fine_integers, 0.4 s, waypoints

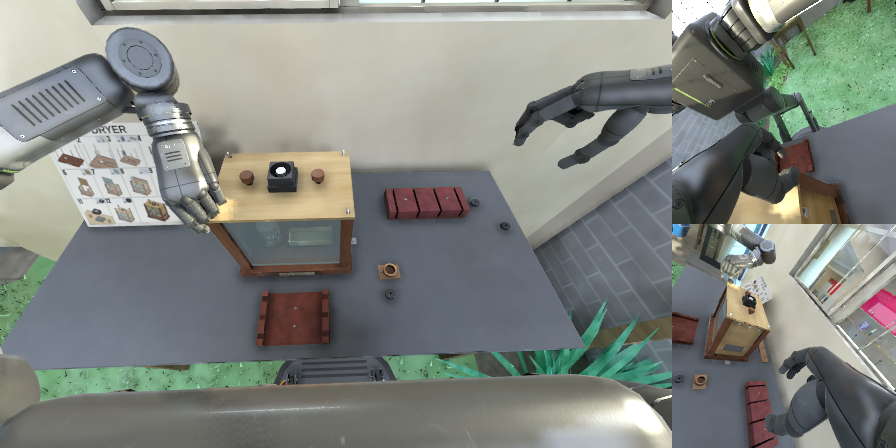R 380 -343 373, 12 17 -98, 56 80 21, 61, tips 15 9 125, 24 84 125, 6 84 126, -10 40 66, -22 39 60. L 337 225 275, -1 1 -100, 96 29 -1, 7, tips 25 -36 121, 15 -73 125, 6 -43 74, -10 -40 66, -22 -39 59. Base. Head -2 54. Camera 81 -2 622, 55 -2 -83, -3 -100 0
37966,-34277,37339,9205,29172,3040,6050,1510,868,12466,2382,8405,12530,624,8432,12553,-980,4040,6599,-2151,3928,5967,33689,22453,27500,-18608,-25131,65,744,2486,-3569,12069,1483,-7307,12535,649,-4318,7362,-1002,-3977,6573,-2156,-3942,5858,0,0,0,-337,9413

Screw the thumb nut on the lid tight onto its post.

38207,-34271,37250,9211,29187,3033,6033,1518,877,12467,2378,8385,12530,636,8374,12556,-986,4030,6512,-2090,3945,5912,34666,22109,27328,-17239,-26304,31,4749,-146,548,11993,1458,-7276,12532,568,-4344,7477,-1008,-4013,6589,-2144,-3968,5913,-12,0,-13,-349,9406
